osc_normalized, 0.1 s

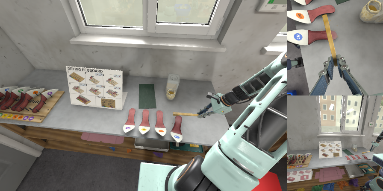R 440 -183 113, 12 32 -94, 99 -4 11, 12. Base. Head 6 49. Camera -2 143 762, 66 7 -75, 10 -99 0

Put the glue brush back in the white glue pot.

[0.101, 0.055, 0.080, -0.055, 0.006, 0.011, 0.87, 0.000, 0.000, 0.000, 0.000, 0.000]
